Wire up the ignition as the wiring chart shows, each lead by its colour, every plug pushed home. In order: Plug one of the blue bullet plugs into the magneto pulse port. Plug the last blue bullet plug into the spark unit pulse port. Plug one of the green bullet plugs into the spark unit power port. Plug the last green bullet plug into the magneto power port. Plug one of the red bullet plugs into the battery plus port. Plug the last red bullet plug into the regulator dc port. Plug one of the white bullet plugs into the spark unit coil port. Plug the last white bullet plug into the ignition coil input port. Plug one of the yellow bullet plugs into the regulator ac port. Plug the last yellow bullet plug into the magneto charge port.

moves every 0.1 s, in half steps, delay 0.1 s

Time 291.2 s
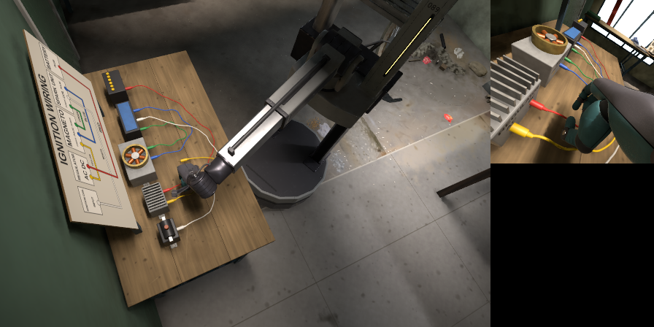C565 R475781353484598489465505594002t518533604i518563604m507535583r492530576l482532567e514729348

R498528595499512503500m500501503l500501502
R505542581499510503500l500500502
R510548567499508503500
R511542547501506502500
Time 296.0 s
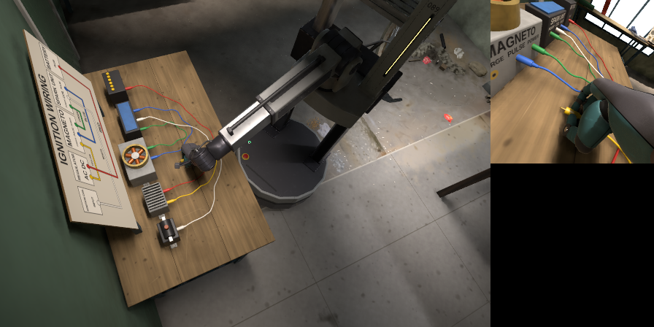C565 R475797383482598488472507596000t518538604i520557603m507532571r492529564l483531556e515741375

R467462476504486500500
R453480467504484500500
R453498467504486500500
R465510477503490501500
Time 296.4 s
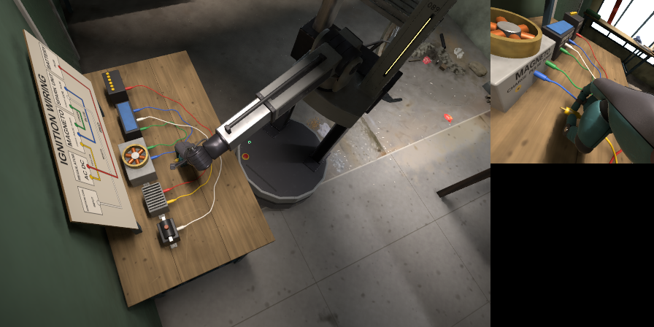C565 R469789379483598488463505593000t517538604i520557603m507533571r493529564l483531556e511735372

R482512487
hold
hold
hold
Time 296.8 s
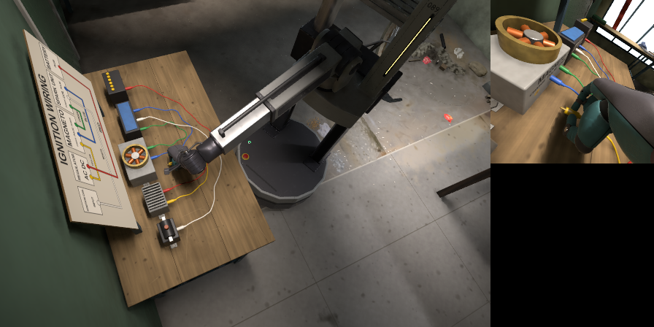C565 R464790376483598489459503591000t517538604i520557603m507533571r493529564l483531556e507736369

R478504487500504504500
R455504477498508507500
R450504476498508505500
R461504481498506505500
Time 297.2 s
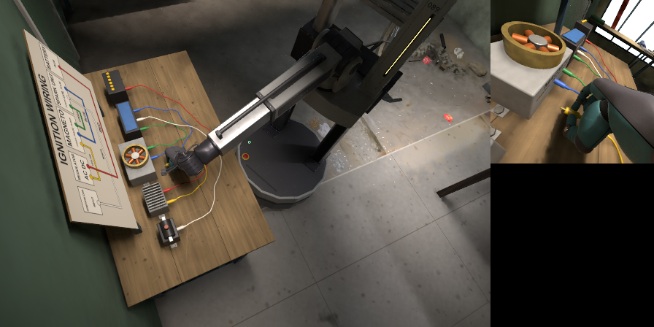C565 R459790374480597489462503592000t517538604i520557603m507533571r493529564l483531556e504737367

R479502489
hold
hold
R501504497
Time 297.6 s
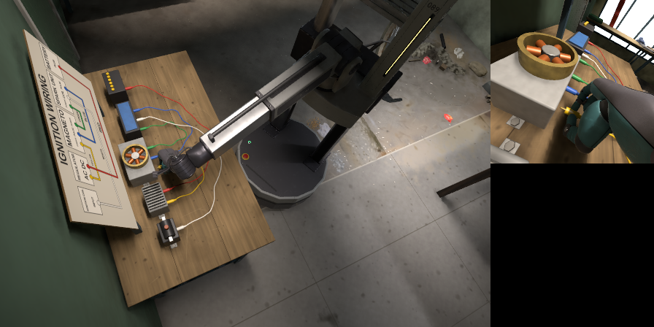C565 R454790372478597488464503593000t517538604i520557603m507533571r493529564l483531556e499737364

hold
hold
R496504495
R492504495
R491504493
